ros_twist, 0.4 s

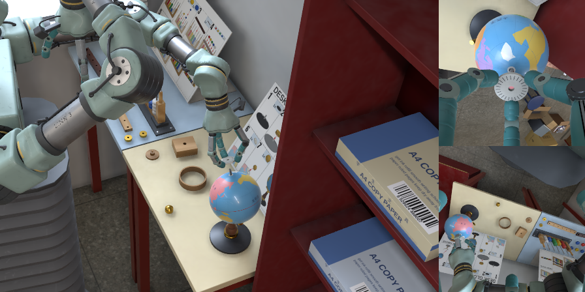R 253 6 611, 0 0 -100, 0 100 0, 142, tips 0 -82 147, 71 41 147, -71 41 147. L 600 -64 289, 14 -37 -92, 89 -37 28, 33, tips 0 24 146, 22 -13 146, -21 -13 146. Base. Camera 164 -1197 1533, 24 67 -70, 96 -28 7

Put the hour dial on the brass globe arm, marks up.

right_twist: {linear: {x: 0.000, y: -0.001, z: 0.000}, angular: {x: 0.00, y: 0.00, z: 0.00}}
right_gripper: {position: 0.142}
right_thumb: {thumb_x: 0.000, thumb_y: 0.000, thumb_z: 0.000}
right_index: {index_x: 0.000, index_y: 0.000, index_z: 0.000}
right_middle: {middle_x: 0.000, middle_y: 0.000, middle_z: 0.000}
left_twist: {linear: {x: 0.004, y: -0.009, z: -0.023}, angular: {x: 0.00, y: 0.00, z: 0.00}}
left_gripper: {position: 0.018}
left_thumb: {thumb_x: 0.000, thumb_y: 0.000, thumb_z: 0.000}
left_index: {index_x: 0.000, index_y: 0.000, index_z: 0.000}
left_middle: {middle_x: 0.000, middle_y: 0.000, middle_z: 0.000}
cmd_vel: {linear: {x: 0.000, y: 0.000}, angular: {z: 0.000}}
